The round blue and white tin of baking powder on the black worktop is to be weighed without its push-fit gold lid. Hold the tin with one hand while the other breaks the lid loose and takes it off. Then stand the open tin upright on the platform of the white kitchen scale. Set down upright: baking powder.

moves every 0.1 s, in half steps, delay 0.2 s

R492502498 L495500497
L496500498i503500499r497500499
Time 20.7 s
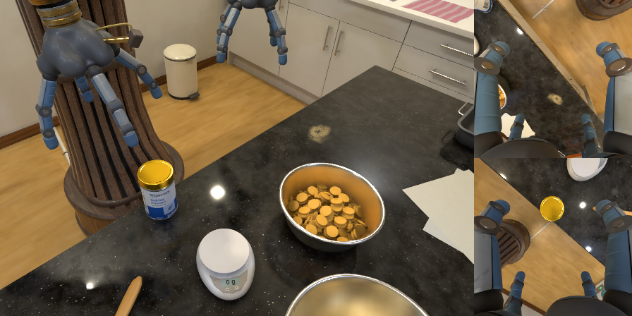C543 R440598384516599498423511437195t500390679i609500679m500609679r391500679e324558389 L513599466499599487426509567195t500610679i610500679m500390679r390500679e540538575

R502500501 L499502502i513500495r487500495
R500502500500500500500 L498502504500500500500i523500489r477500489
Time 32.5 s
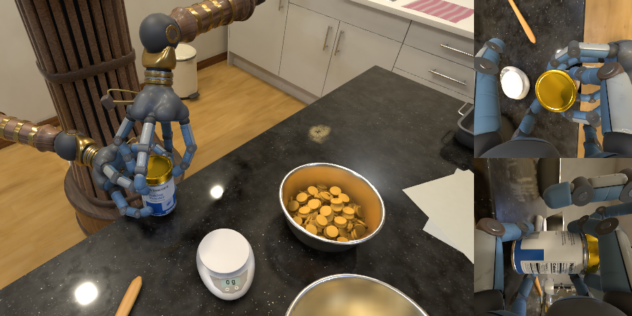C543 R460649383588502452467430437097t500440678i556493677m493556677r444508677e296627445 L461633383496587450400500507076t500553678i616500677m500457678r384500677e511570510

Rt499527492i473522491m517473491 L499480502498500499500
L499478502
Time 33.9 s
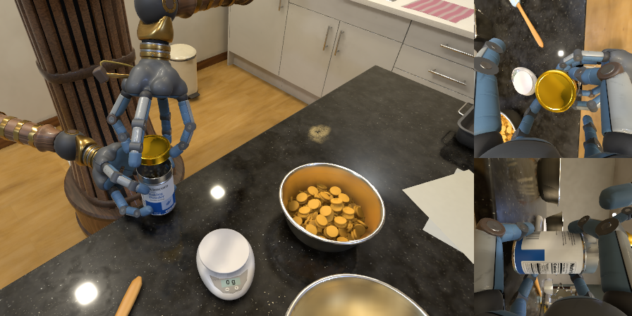C543 R460649383588501452467429437097t500440678i556494677m493556677r444509677e296627445 L461618383496586450400500507076t500553678i616500677m501457678r384500677e513561509

Rt499527492m524471489
Rt499527492 L502498505
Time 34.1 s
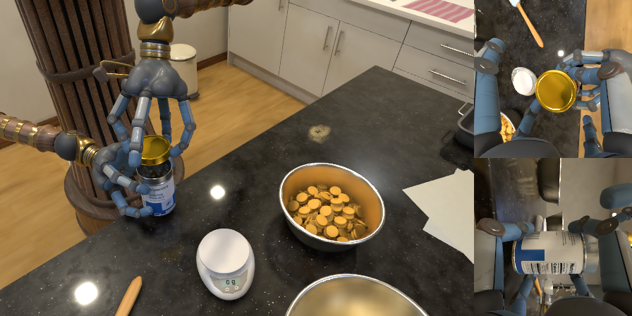C543 R460649383588502452467429437097t500440678i556494677m493556677r444509677e296627445 L461618383496586450400500507076t500553678i616500677m501457678r384500677e513561509

Rt498527492m525471489 L510490512500498500500
R497496501t498527492 L522480523500494500500t500457479m500558459
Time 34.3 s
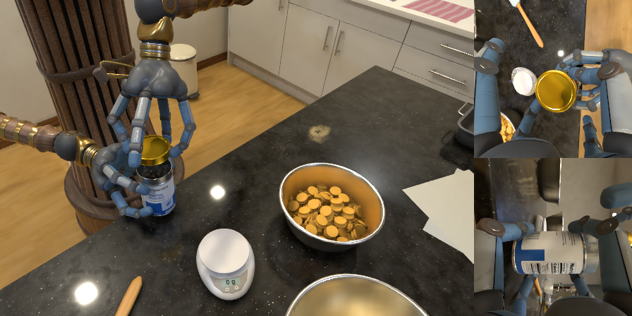C543 R460649383588501452467429437097t500440678i556494677m494557677r444509677e296627445 L461618383496586450400500508076t500553678i616500677m501457678r384500677e513561509

R501492498t498527492 L536470535500490500500e525502534
R510482490t498527492m526471489 L551470545500486500500
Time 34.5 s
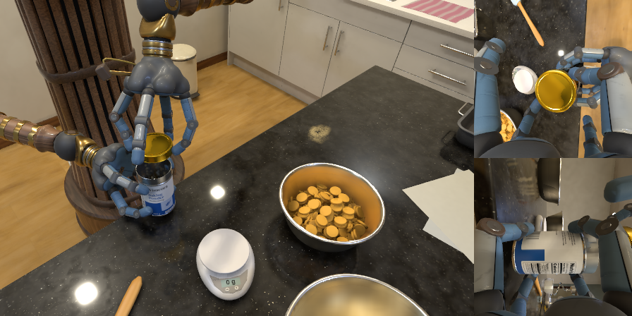C543 R459649383588501452467429438097t500440678i556494677m494557677r444509677e296627445 L463617385497586450400500507076t500553678i616500677m501457678r384500677e514561510

R522472480500502500500t498527492 L557480551500486500500
R535464469502504501500t498527492m527471489e553474431 L559496554503486499500
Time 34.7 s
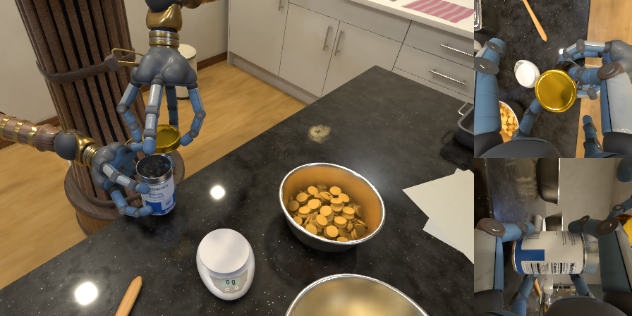C543 R460648383588501452467429438097t500440678i556494677m494557677r444509677e297627445 L466614388498586449400500503076t500553678i616500677m501457678r384500677e517560514

R548460457503506499500t498527492e569470421 L562512554503488499500
R555460448501506498500t498527492e581472425 L564524555501488498500
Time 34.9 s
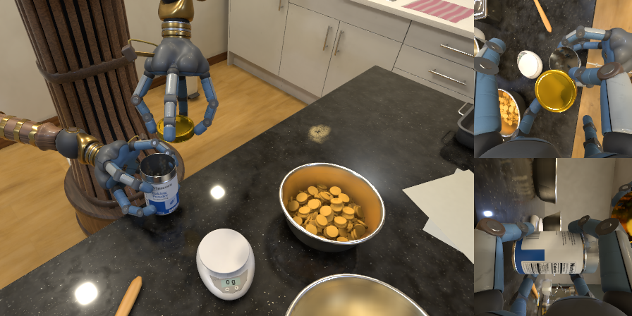C543 R462645381588501452467429438097t500440678i556494677m494557677r444509677e298625441 L473612394501586449400500498076t500553678i616500677m501457678r384500677e521560520

R557466444501508498500t498527492i472529489m527471489e589476434 L564528555500488500500
R560474443501508498500t498527492m528471489e595480444 L563528556500488500500
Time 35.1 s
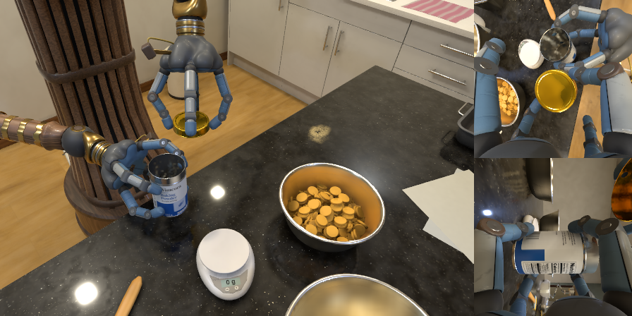C543 R470640375587502450466430438097t500440678i557494677m494557677r444509677e303622433 L483613401504586450400500492076t500553678i616500677m501457678r384500677e525561527

R564484444501508498500t498527492m528471488e603484455 L565528560503488499500
R568492445501506498500t498527492e609488465 L566526563503488499500m498558459
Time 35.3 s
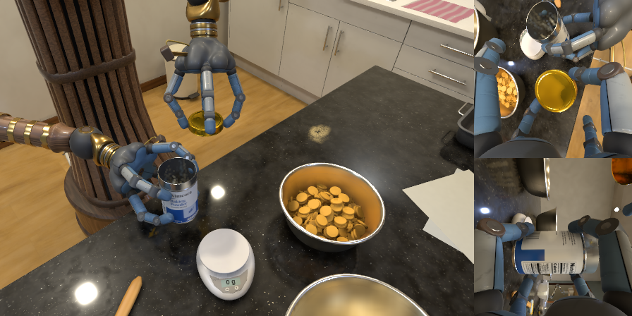C543 R475637369585502448464430438097t500440678i556494677m494557677r444509677e311619426 L488616405506586450401500488076t500553678i616500677m501457678r384500677e528563534

R569500444501506498500t498527492e613490472 L567528561500486500500
R563508445500506500500t498527492e610500489 L566530558500486500500
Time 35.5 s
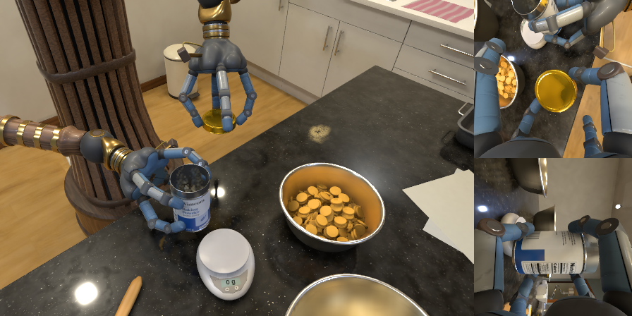C543 R484635362584501445461431439097t500440678i556494677m494557677r444509677e319618422 L498619413509586450401500483076t500553678i616500677m501457678r384500677e531565541

R551512450500506500500t498527492e604512508 L568528555501488498500
R534512462t498527492e587512515 L559528550501490498500
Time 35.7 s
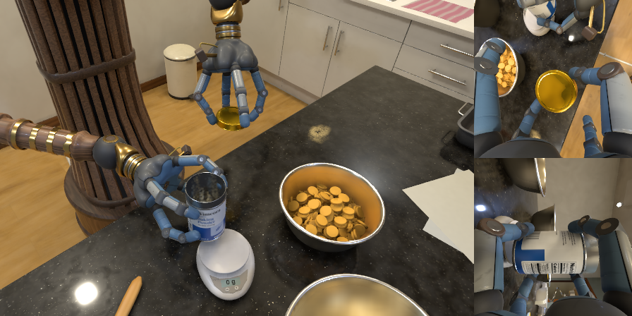C543 R493636356583501444460431440097t500440678i556494677m494557677r444509677e328617420 L506623420511586451403500477076t500553678i616500677m499457678r384500677e533567550

R516512474t498527492e566508513 L552532546500490500500
R502508488t498527492e548504508 L541540538500492500500
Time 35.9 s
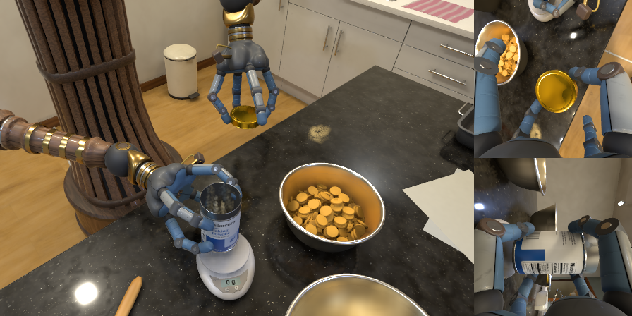C543 R499637350582501443459431440097t500440678i556494677m494557677r444509677e337619420 L514626426514586451404500473076t500553678i616500677m499457678r384500677e534569558

R496504498t498527492e536500501 L524550527503494499500
Rt498527492e531494496 L512558516
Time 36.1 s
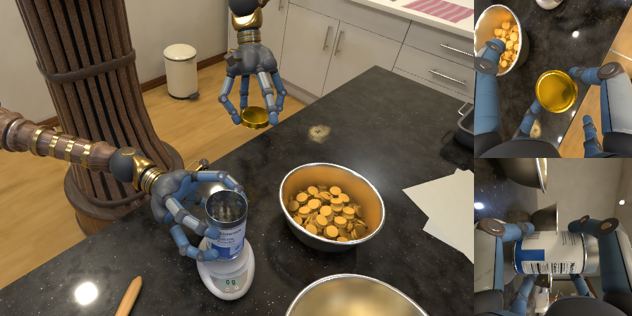C543 R501638348582501442459431440097t500440678i556494677m494557677r444509677e341620422 L520629431515586451405500470076t500553678i616500677m499457678r384500677e534571564

Rt498527492 L507562508
R492498498t498527492 L502564505t500457480m502558459
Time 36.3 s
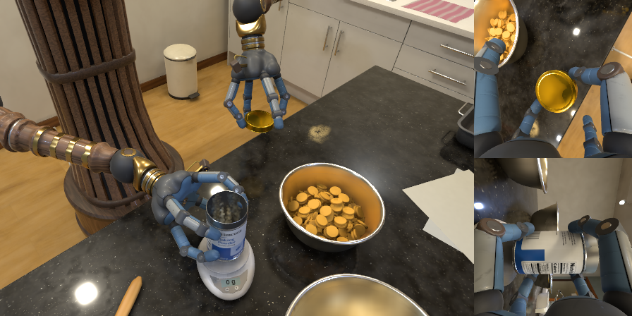C543 R501638348582501442459431440097t500440678i556494677m494557677r444509677e342621423 L522635433516587453405500468076t500553678i616500677m499457678r384500677e534574568

Rt498527492 L501564503
Rt498527492 L502562505
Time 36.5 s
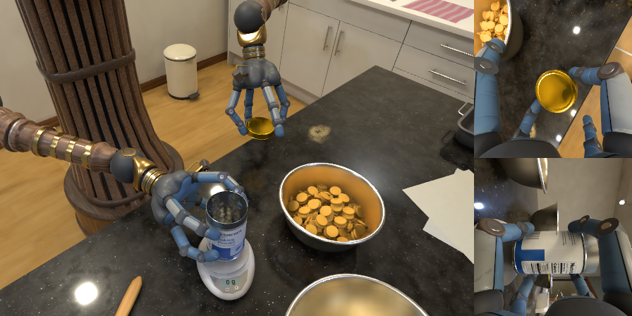C543 R501638348582501442459431440097t500440678i556494677m494557677r444509677e342621423 L523642434516587453405500468076t500553678i616500677m499457678r384500677e532577569

Rt498527492 L502560505
Rt498527492 L502550505
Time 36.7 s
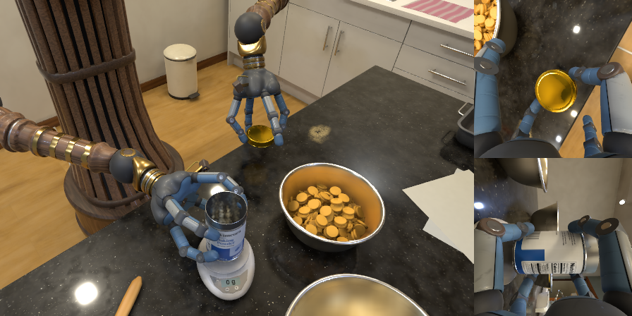C543 R501638348582501442459431440097t500440678i556494677m494557677r444509677e342621423 L524649434516587453405500468076t500553678i616500677m501457678r384500677e531581570

Rt498526492 L500536504e487528500
Rt498527492 L498520504e489522499
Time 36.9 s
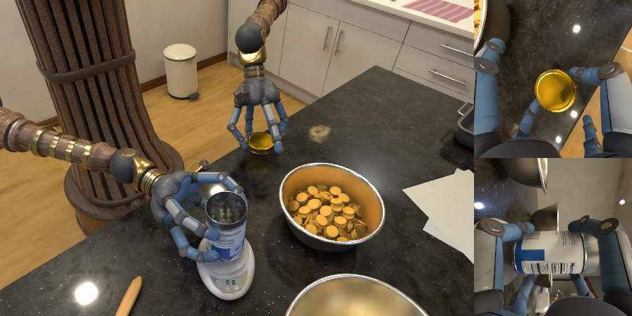C543 R501638348582501442459431440097t500440678i556494677m494557677r444509677e342621423 L525656435516587453405500468076t500553678i616500677m501457678r384500677e530584571

Rt498527492 Le496510495
R497498501t498527492
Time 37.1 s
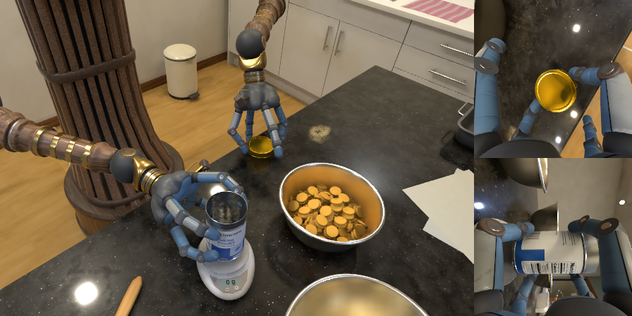C543 R501638348582501442459431440097t500440678i556494677m494557677r444509677e342621423 L525659435516587453405500468076t500553678i616500677m501457678r384500677e529586571

Rt498526492 L496500500m498558459
Rt498526492
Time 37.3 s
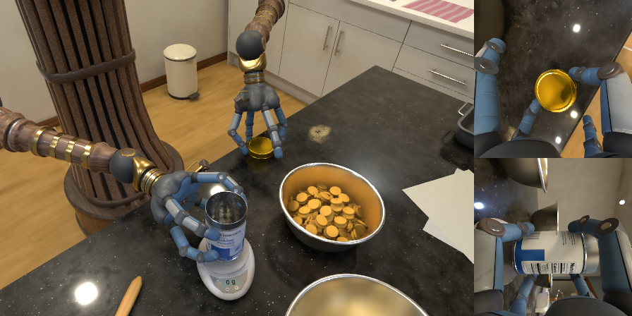C543 R501638348582501442459431440097t500440678i556494677m494557677r444509677e342621423 L525659435516587453405500468076t500553678i616500677m501457678r384500677e528588572

R495502502t498527492 L496502500
R495506502t498527492e534506509 L495506502
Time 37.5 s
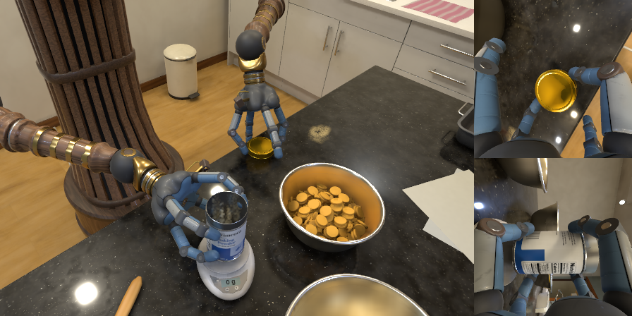C543 R501638348582501442459431440097t500440678i556494677m494557677r444509677e342621423 L525659435516587453405500468076t500553678i616500677m500457678r384500677e528587572

R496510500t498527492e538512518 L495512502
R496514500t498526492e541516522 L497518501
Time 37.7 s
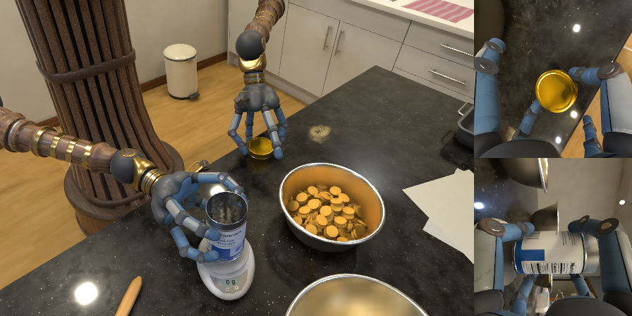C543 R501639348582501442459431440097t500440678i556494677m494557677r444509677e342621423 L525660435516587453405500468076t500553678i616500677m499457678r384500677e528588571

R496516500t498526492e540512519 L497518501
R495516502t498527492 L497514501
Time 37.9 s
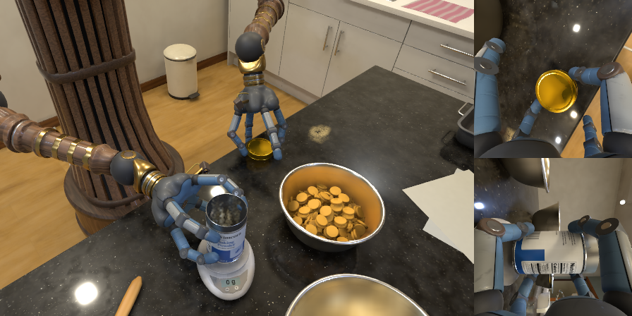C543 R501640348582501442459431440097t500440678i556494677m494557677r444509677e343623425 L525661435516587453405500468076t500553678i616500677m499457678r384500677e528588572

R495510502t498527492 L496508500m501558458
R494506503t498527492 L496506500
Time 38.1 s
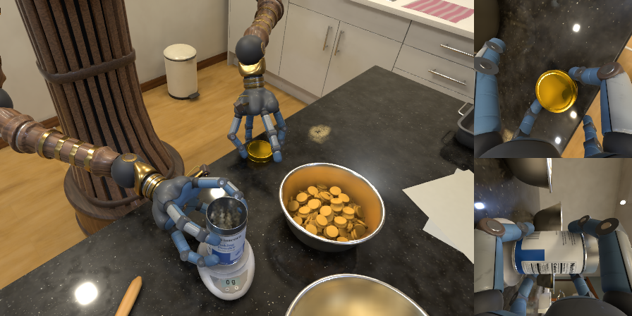C543 R501642348582501442459431440097t500440678i556494677m494557677r444509677e344625428 L525663435516587453405500468076t500553678i616500677m499457678r384500677e528589572

R495504502t498526492 L496506500
Rt498526492 L496506500
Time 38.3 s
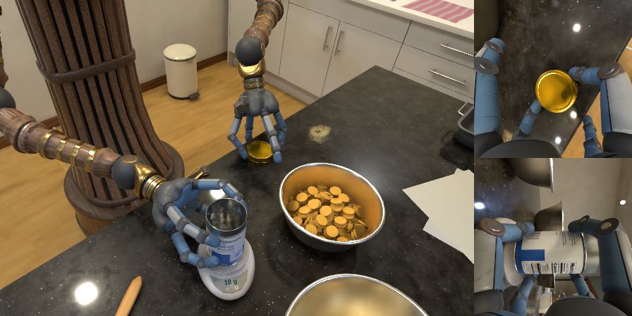C543 R501643348582501442459431440097t500440678i557494677m494557677r444509677e345626429 L525664435516587453405500468076t500553678i616500677m499457678r384500677e527589572

Rt498526492m528470488
Rt498526492
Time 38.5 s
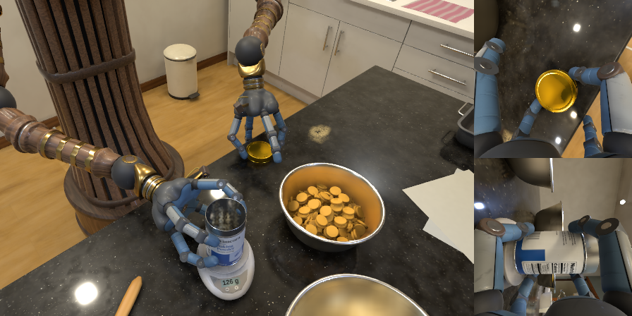C543 R501643348582501442459431440097t500440678i557494677m495557677r444510677e345627430 L525664435516587453405500468076t500553678i616500677m500457678r384500677e527590571

Rt498526492
Rt498526492 L497498501500500500500
